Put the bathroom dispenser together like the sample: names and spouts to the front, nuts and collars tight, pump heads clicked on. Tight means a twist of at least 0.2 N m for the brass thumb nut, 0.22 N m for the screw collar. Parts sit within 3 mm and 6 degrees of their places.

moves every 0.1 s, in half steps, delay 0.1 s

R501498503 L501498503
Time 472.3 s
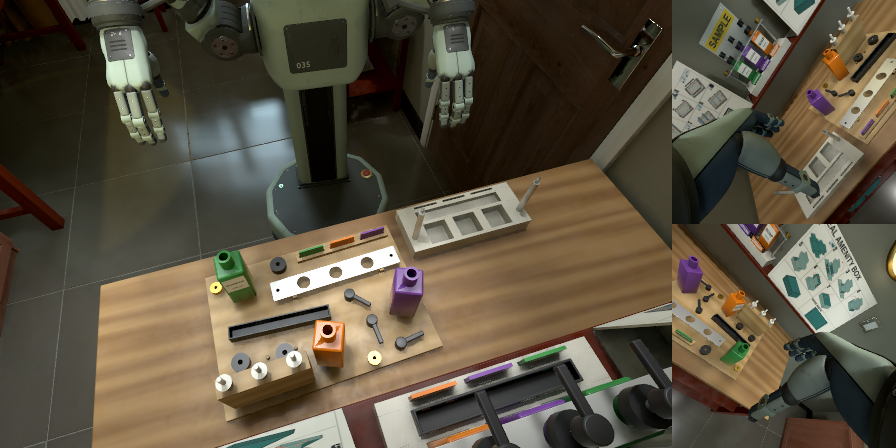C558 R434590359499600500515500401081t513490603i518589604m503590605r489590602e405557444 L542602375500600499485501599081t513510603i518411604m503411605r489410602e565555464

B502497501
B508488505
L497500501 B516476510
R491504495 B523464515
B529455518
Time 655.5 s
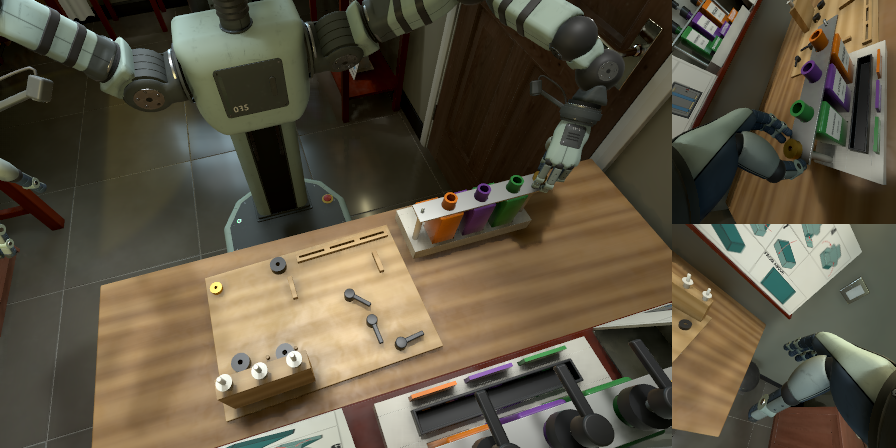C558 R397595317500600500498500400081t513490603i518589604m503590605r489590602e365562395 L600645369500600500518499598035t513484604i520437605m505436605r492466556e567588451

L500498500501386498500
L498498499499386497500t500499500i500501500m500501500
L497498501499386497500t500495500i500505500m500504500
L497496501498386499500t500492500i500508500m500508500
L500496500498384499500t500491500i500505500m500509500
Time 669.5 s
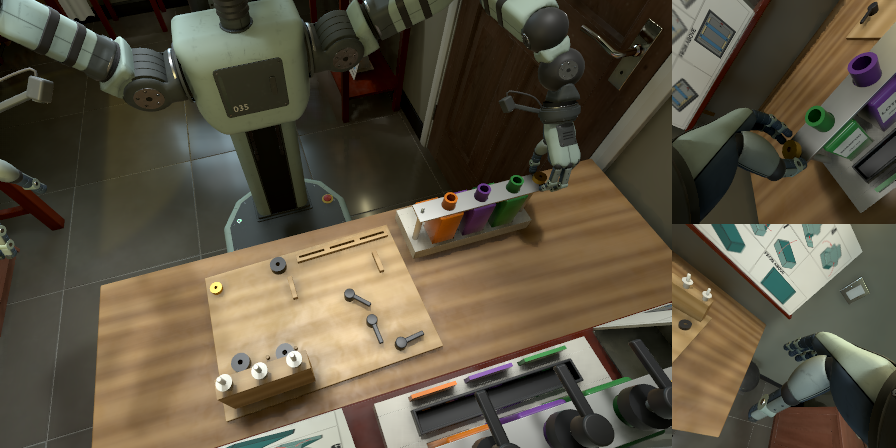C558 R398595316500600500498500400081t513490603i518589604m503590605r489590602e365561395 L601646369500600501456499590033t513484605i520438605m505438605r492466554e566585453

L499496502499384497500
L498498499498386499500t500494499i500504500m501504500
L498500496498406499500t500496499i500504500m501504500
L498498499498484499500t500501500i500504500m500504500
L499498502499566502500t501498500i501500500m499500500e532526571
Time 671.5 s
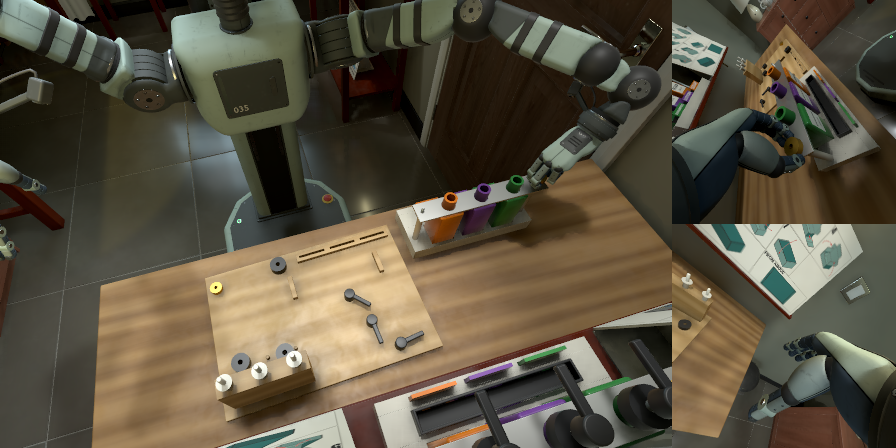C558 R398595317500600500498500400081t513490603i518589604m503590605r489590602e365562395 L601645369501600499585499553022t514479605i519443604m505443604r492466552e565594425

Lt499505500i500494501r500500502
Lt499504500r500500503
L496498502500470500500m500498500
L498498503500426500500i501500500m500499500
L497496505500396500500
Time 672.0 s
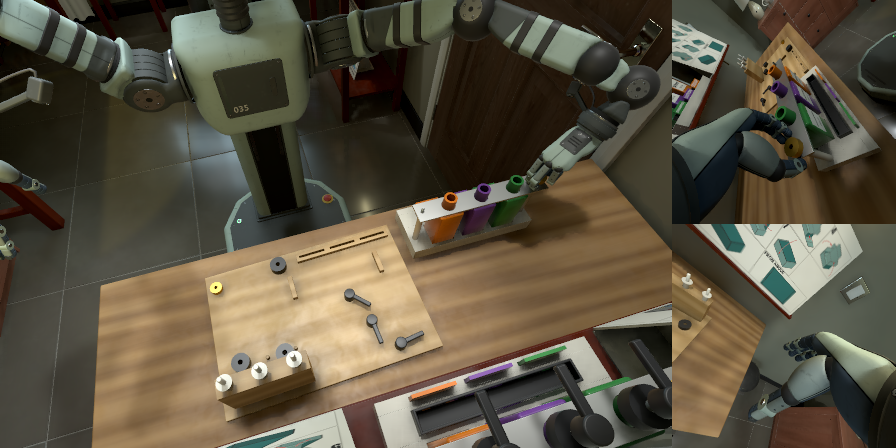C558 R398595316500600500498500400081t513490603i518589604m503590605r489590602e365562395 L601646368501600500576499565034t513484604i519437605m505438605r492466555e565590433

L497496505500386500500e510482609
L496498502501386498500
L497500501501386498500
L498500499499386497500
L498498499499386497500
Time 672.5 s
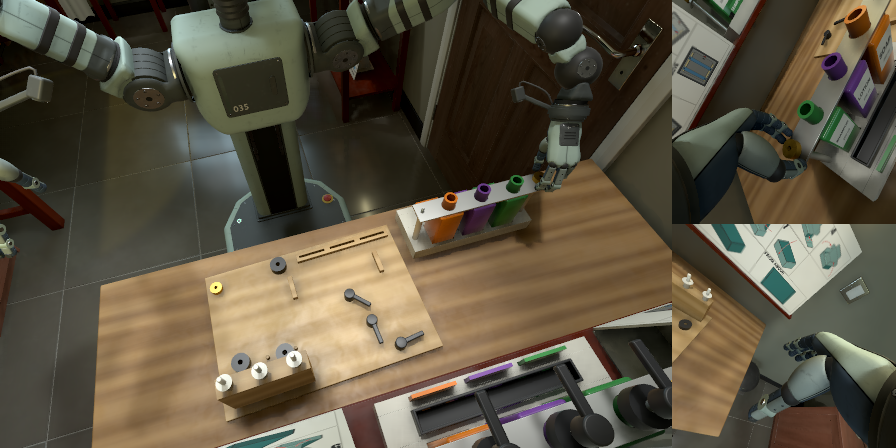C558 R398595317500600500498500400081t513490603i518589604m503590605r489590602e365562395 L600646369500600501485499599034t513484604i520437605m505437605r492466555e567588455

L498496499501384498500t499496500i500504500m500503500
L498496499500384500500t499493500i500505500m500506500
L498496499498386499500t500495500i500505500m500504500e464456402
L500498500499386497500t500496500i500505500m500504500
L498500499499442497500t500497500i500505500m500504500
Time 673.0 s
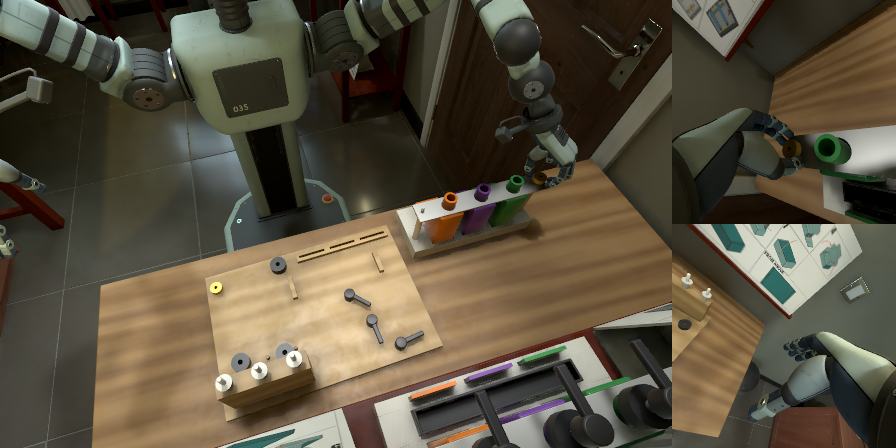C558 R397595316500600500498500400081t513490603i518589604m503590605r489590602e365562395 L601645369500600500408500538024t513479604i520442605m505442605r492466555e559578436

L497498501500530500500t500499500e507502529
L500498507499592502500t500498500i499500500m501500500
L500498507499614502500t500494499i499501500m500502499r500500499
L498500503499616502500t501490497i499503498m500504498r500500497
L498500499500616500500i499505498
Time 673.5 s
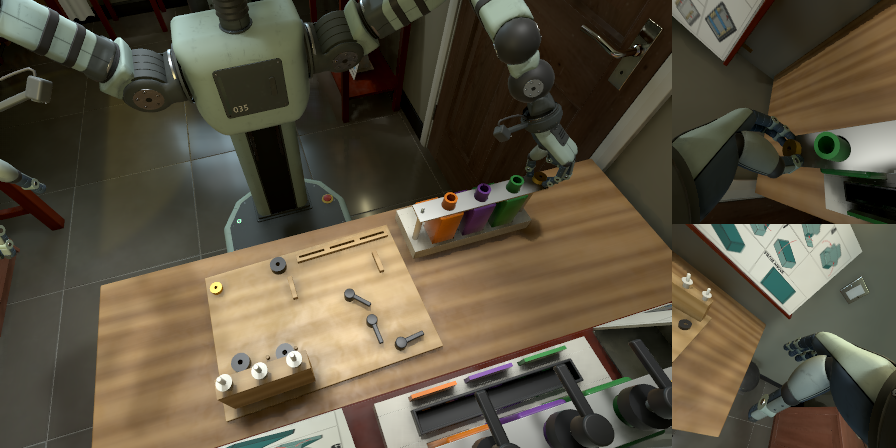C558 R398594317500600500498500400081t513490603i518589604m503590605r489590602e365562395 L600645369500600501434500575020t513477604i520445606m505444605r492466554e565584453

L499498497500616500500t500490497i499507498m500506498
L500496500498616499500m500505499r500500498
L500496500498616499500i500505499m500503499r500500498
L502498501500616500500m500502500r500500498
L500498500500616500500t499495499i500502500m500501500r500500499
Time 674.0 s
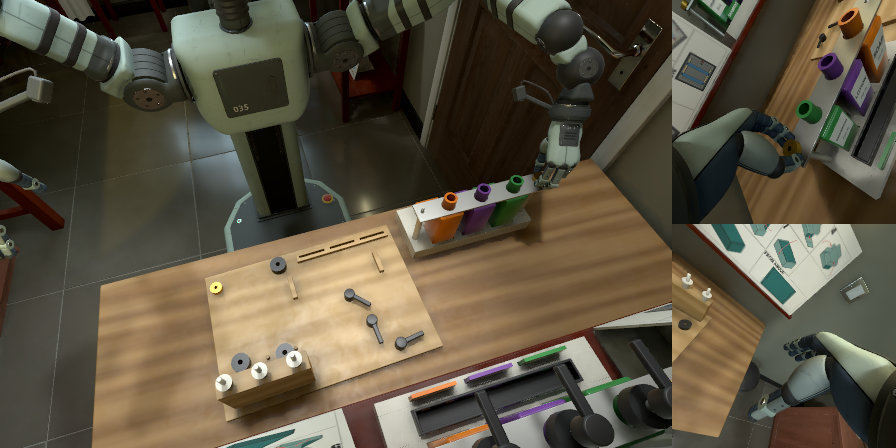C558 R398595317500600500498500400081t513490603i518589604m503590605r489590602e365562395 L601646369501600500531500595018t514477604i520447605m505446604r492466551e566587443

L500496500500614500500t499500500i499500500m500500499r500500501
L499498502500558500500t499501500m500500499
L497500501500470500500t499501500i499500499m500500499
L496498502500406500500t499501500m500499500r500500501
L494496506500386500500t500501500i500499500m500498501
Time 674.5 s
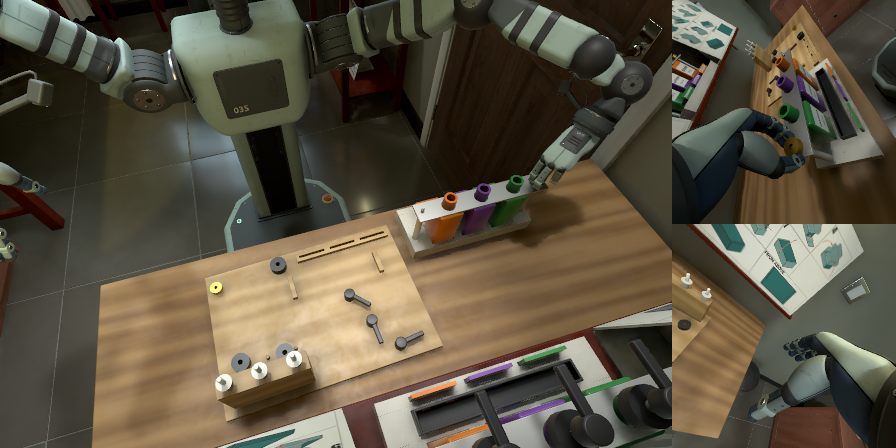C558 R398595316500600500498500400081t513490603i518589604m503590605r489590602e365562395 L601646368501600499563500578022t514479604i519444605m505445604r492466551e566588439

L496496502500384500500t500505500i500495500m500494501e510502595
L498498499501386498500t499505500i500492500m500493501r500500502
L499498497501386498500i500494500m500494500r500500503
L498498499499386497500t499499500i500499500m500499500r500500503
L499496502499386497500t499494500i500505500m500505500
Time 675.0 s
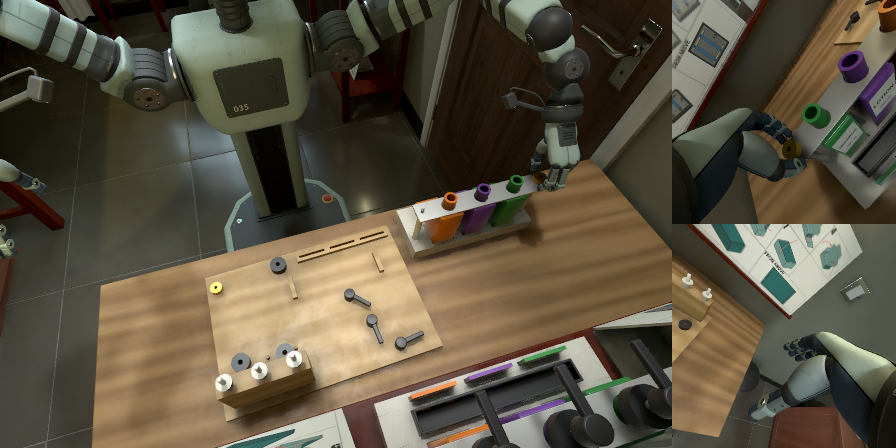C558 R398595316500600500498500400081t513490603i518589604m503590605r489590602e365562395 L601646369500600501465499594034t513484604i519437605m505437605r492466554e566587454

L499496502498386499500i500509500m500504500
L498496499500384500500t500495500i500504500m500505500
L499498497500386500500t500496500i500504500m500505500
L497498498499442497500t500496500i500499500
L497500501498530499500t501498500i500501500m500500499e517514533
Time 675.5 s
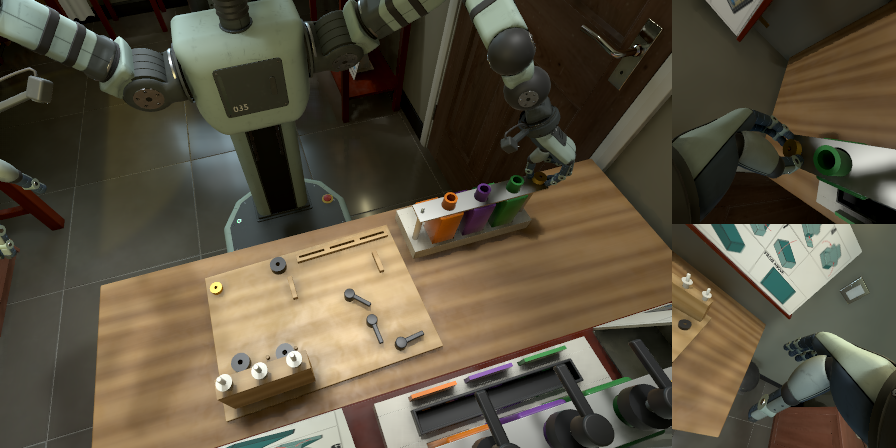C558 R397595316500600500498500400081t513490603i518589604m503590605r489590602e365562395 L601646369500600501402500522021t512478605i520444605m505444605r492466555e557576434

L499498504499594502500t502493498i500503499m500502498r500500499
L501498506499614502500t502490497i500505499m500505498r500500497
L501498503499616502500t500492498m500504499
L500500500500616500500t497492498m500504499
L500498500498616499500r500500498
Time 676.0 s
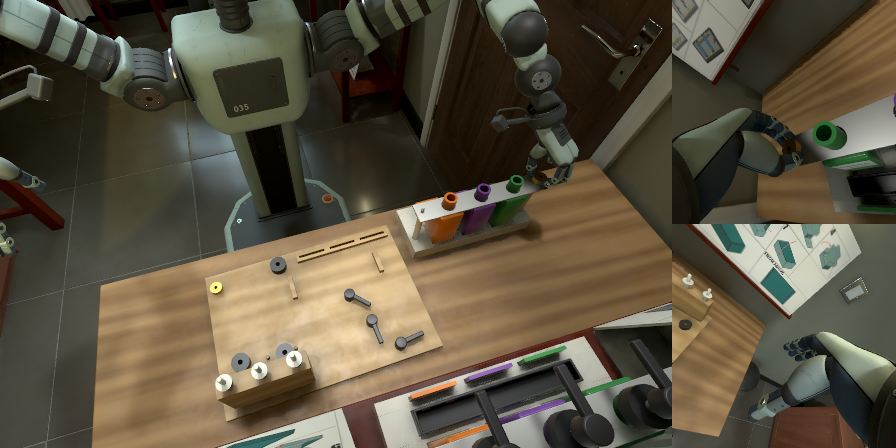C558 R398595317500600500498500400081t513490603i518589604m503590605r489590602e365562395 L600646369500600501441499581018t515475604i520446605m505444605r492466553e565585452

L500498500497616501500r500500498
L502498501499616502500r500500498
L503498499500618500500r500500498
L503498499498616499500t499496499i500501500m500501500r500500499
L503496499497616501500t499500500i499500500m499500500r500500501
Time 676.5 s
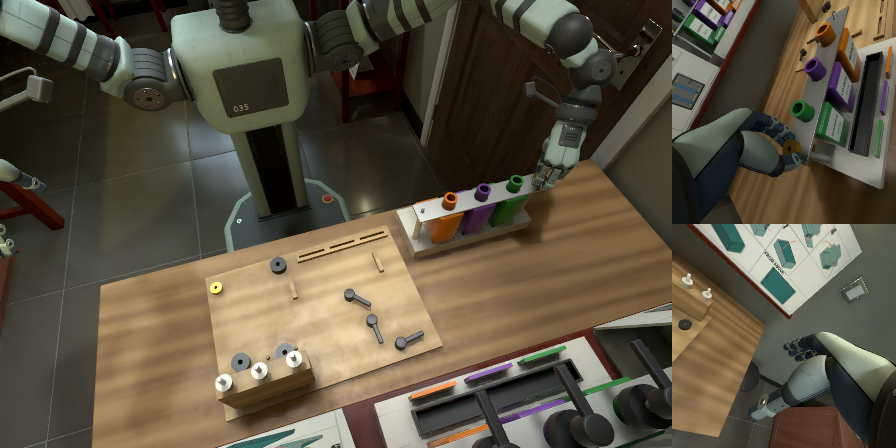C558 R397595317500600500498500400081t513490603i518589604m503590605r489590602e365562395 L601646369501600501549499587018t515476604i520447605m505445604r492466550e566588437

L500498500500588500500t499501500i500499500m500499500
L499500502500546500500m500499500
L498498503500514500500t499500500m500498500
Lt499501500i500499500m500498500
Lt499505500i500495500m500494500r500500501
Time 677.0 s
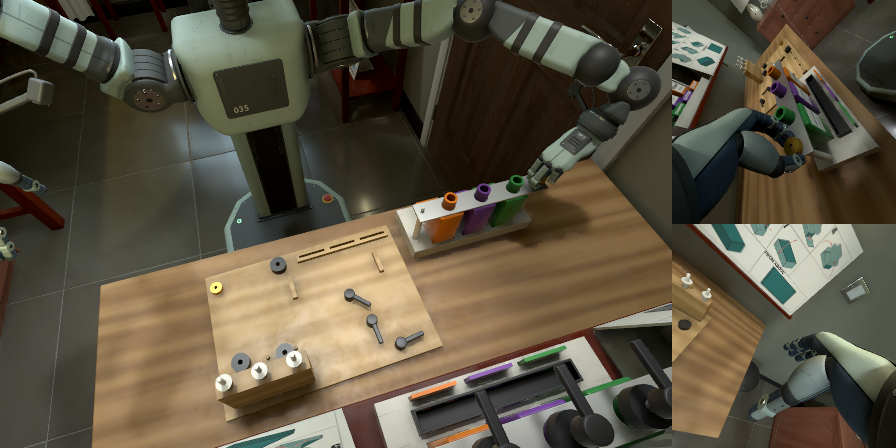C558 R398595316500600500498500400081t513490603i518589604m503590605r489590602e365562395 L601646368501600499585499553022t515478605i520444605m505444605r492466551e565594425

Lt499506500i499492500r500500502
Lt499505500i500494500r500500503
Lm500498501r500500503
L496498502500482500500t499501500
L496496502500440500500r500500502
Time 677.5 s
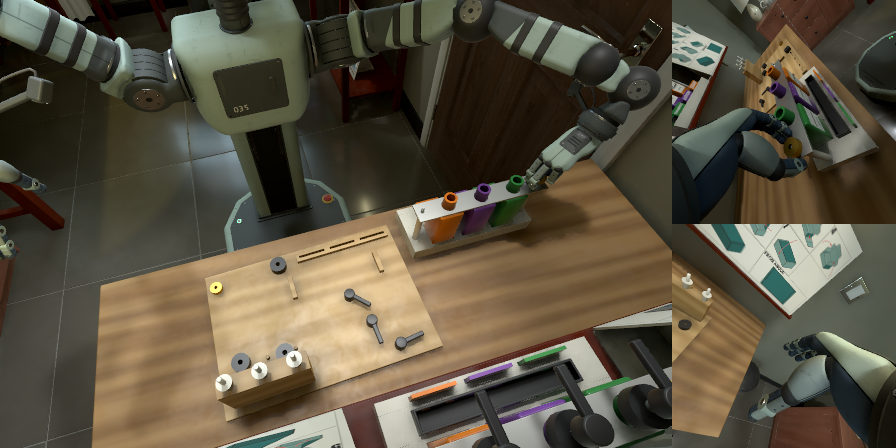C558 R398595316500600500498500400081t513490603i518589604m503590605r489590602e365562395 L601646369501600500584499554035t514484605i520437605m505438605r492466554e565593427

L496496502498404499500
L495496504498388499500e511476612
L496498502500386500500
L499498502501386498500
L498500499501386498500
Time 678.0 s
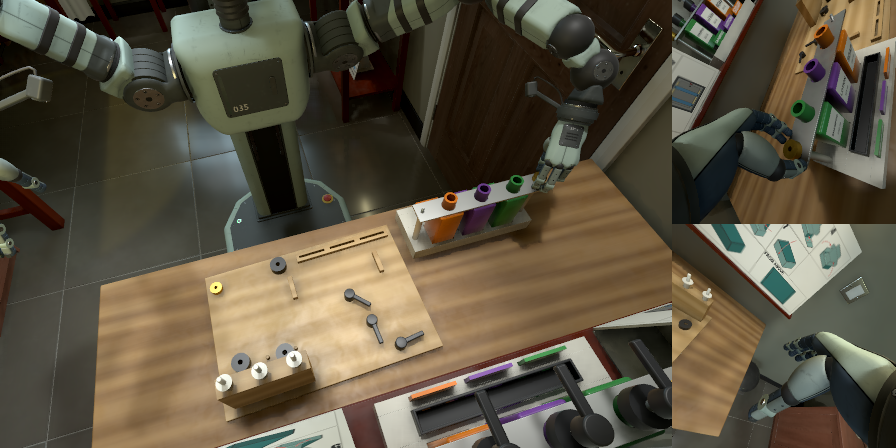C558 R397595317500600500498500400081t513490603i518589604m503590605r489590602e365562395 L601646369500600500522500598035t513485605i520437605m505437606r492466556e567588448

L498498499499386497500
L499496502499384497500t500496500i500503500m500503500
L499496502499384497500t500494500i500506500m500506500
L498498499500384500500i500505500
L499498497500386500500t500495500i500505500m500506500
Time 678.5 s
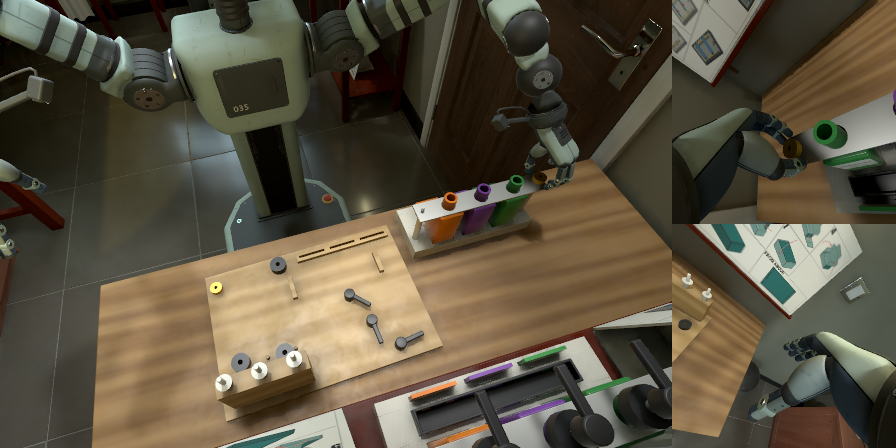C558 R398595317500600500498500400081t513490603i518589604m503590605r489590602e365562395 L601646369500600501421500561027t513481605i520441605m505441606r492466556e562580444

L498498499498418499500t500495500i500505500m500505500
L497498501498498499500t500498500i500501500m500501500
L499498504499570502500t501494498i499501499m500502498r500500499
L501498506499602502500t501491497i499502499m500505497r500500497
L501498503498606499500t500489497i499504499m500506498
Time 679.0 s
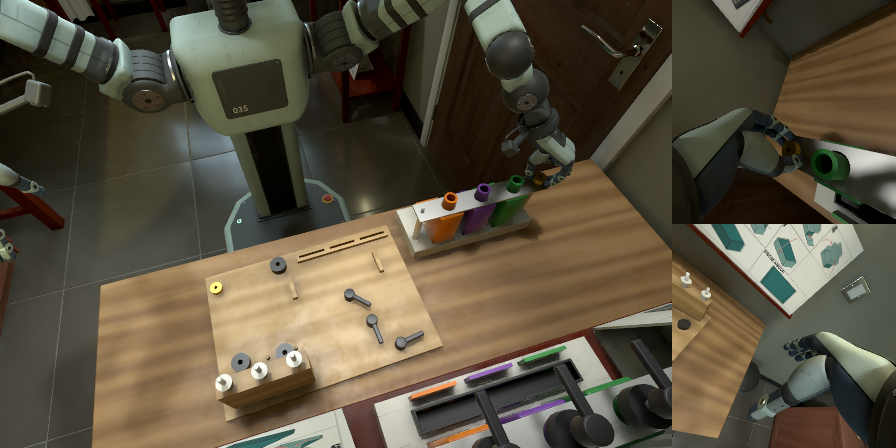C558 R397595316500600500498500400081t513490603i518589604m503590605r489590602e365562395 L600646369500600501414499551020t514477604i520444605m505444605r492466555e563581447

L498498499498606499500i499505499m500506498
L498498499500606500500t498491498r500500498
L498498499500606500500r500500498
L499498502500606500500r500500498
L499498502500606500500
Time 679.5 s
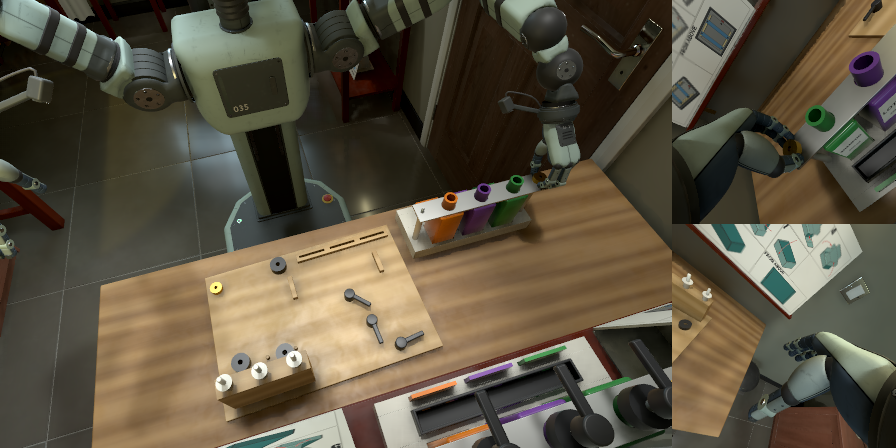C558 R398595317500600500498500400081t513490603i518589604m503590605r489590602e365562395 L601646369501600501492499600019t514477604i519446605m505446605r492466551e567587452

L500498500500606500500t499493498i500502499m500502499r500500499
L500498500500606500500t500499500i500501500m500501500r500500501
L499498502500576500500t500501500i499500500m500499500
L497498501500498500500i499500500
L496498502500430500500t499500500i500501500
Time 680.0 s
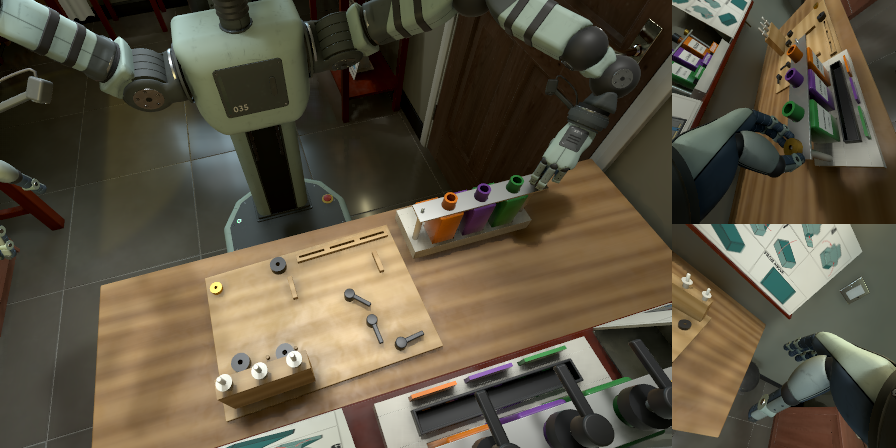C558 R398595316500600500498500400081t513490603i518589604m503590605r489590602e365562395 L601646369501600500565499576021t515478605i519444605m505445605r492466551e565589435

L497496505500402500500i501500500
L495496504500398500500t499502500i500497500m500497500e508508579
L496498499500398500500t500505500i500495500m500495500
L498500499499414497500i500496500
L500498500499452497500t500503500m500497500r500500502
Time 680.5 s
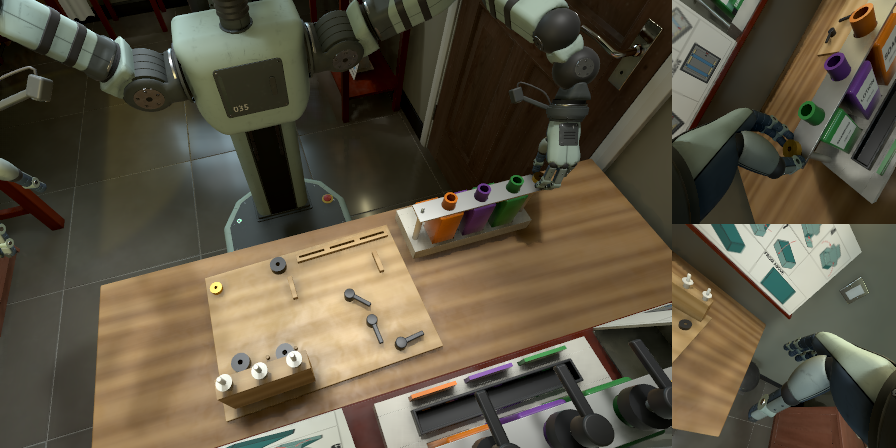C558 R398595317500600500498500400081t513490603i518589604m503590605r489590602e365562395 L600646369500600500484500599028t514482605i519441605m505441605r492466552e567588455

Lt499501500i500499500m500498500r500500503
L501498503t499500500
Li500499500r500500502
L499498502500500500500
hold
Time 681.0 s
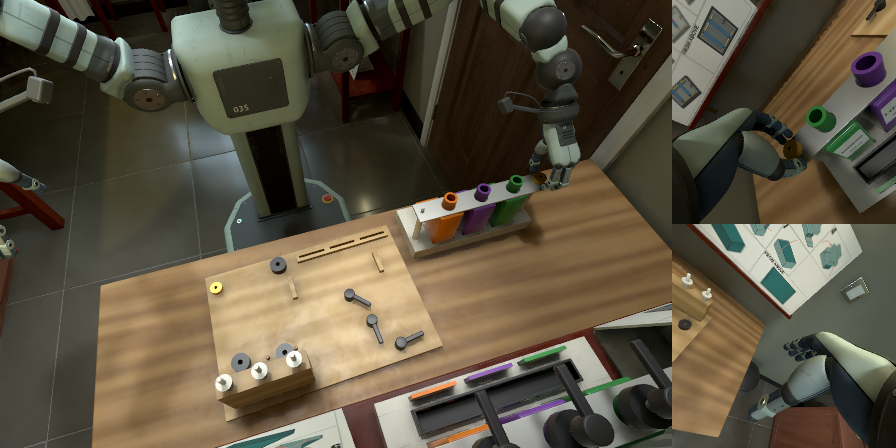C558 R398595316500600500498500400081t513490603i518589604m503590605r489590602e365562395 L601646369501600500472500596032t513483605i519439605m505439605r492466555e567588455

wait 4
L498496503
hold
hold
hold
L499498502t500496499i500502500m500502500
L501498503t500494499i500504500m500504500
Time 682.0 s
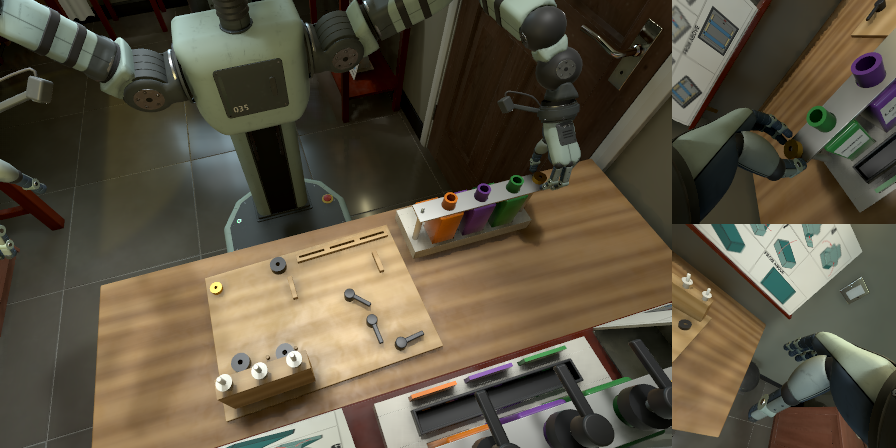C558 R398595316500600500498500400081t513490603i518589604m503590605r489590602e365562395 L601645369501600500472500596031t513483605i519439605m505439605r492466555e567588455

L499498504500502500500t500494500i500504500
L498498503i500504500m500504500
L497498501500504500500t500497500i500504500m500504500
L497498501500508500500t500496500i500505500m500504500
L497498501500528500500t500496499i500501500m500501500
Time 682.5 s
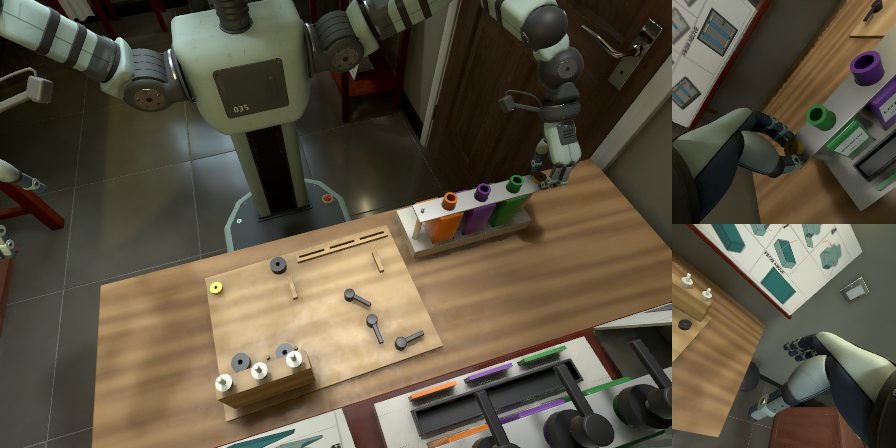C558 R398595316500600500498500400081t513490603i518589604m503590605r489590602e365562395 L601645369501600500475500597020t513478605i520444606m505445605r492466555e567588455

L499498502500550500500t501486496i500505498m500504498r500500498
L499498502500562500500t502478492i499510497m500508496
L499498502500564500500t501476490i499511496m500510495r500500497
L497498501498566499500t501476491i498512496m500511496
L497498501498560499500t500477491m500511496r500500498
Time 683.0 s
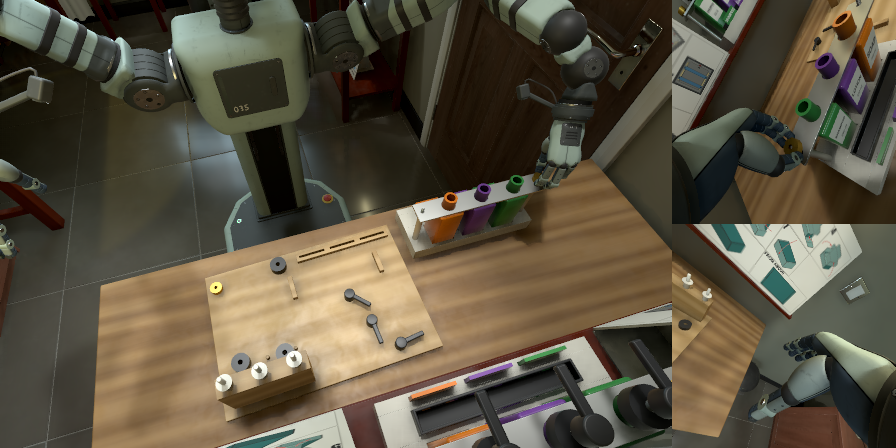C558 R398595316500600500498500400081t513490603i518589604m503590605r489590602e365562395 L601646369501600500527500596017t514475604i520445605m505446604r492466552e566587447

L497496501500538500500r500500498
Lr500500498
hold
Lm500510496r500500498
Lt499483494i499509498m500508497
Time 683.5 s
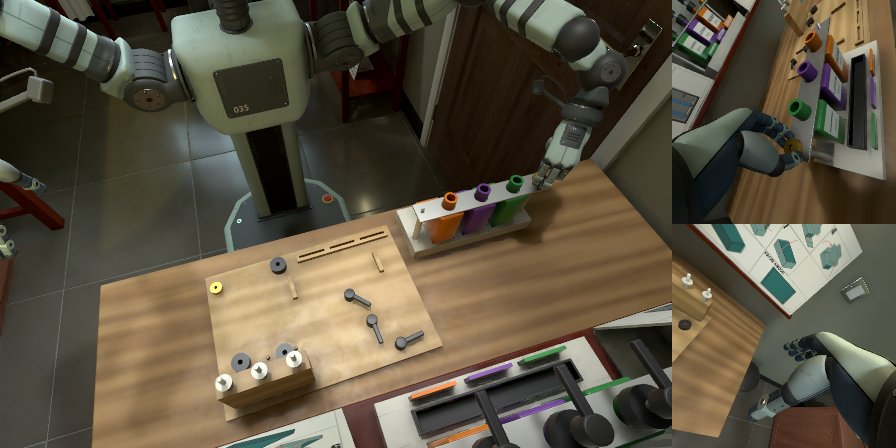C558 R398595317500600500498500400081t513490603i518589604m503590605r489590602e365562395 L601645369501600500542500591017t515475604i520445605m505446605r492466550e566587443

L497498501500492500500t500494498i500503499m500503499r500499500
L497498501500484500500t500501500i500499500m500499500r500500501
L496498502500480500500
L498498503500474500500m500499500
L499498502500456500500t501500500i500499500m500499500
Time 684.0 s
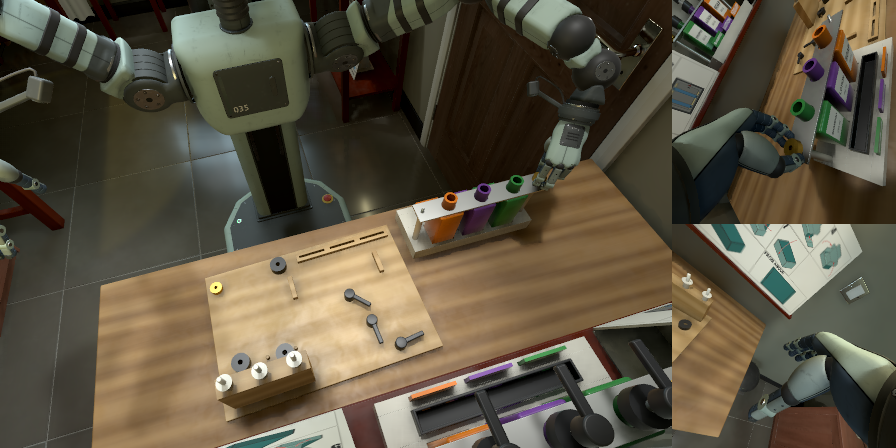C558 R398595316500600500498500400081t513490603i518589604m503590605r489590602e365562395 L601645369501600500529500596021t514478604i520444605m505444605r492466550e566587446

L499498502500444500500t499496500i500501500m500501500r500500506
L496496502498460499500t499486496i499506498m500506498r500500504
Lt501477492i498511497m500510496r500499500
L497498501501500498500r500500498
Lt503484495i499508498m500506498r500500498
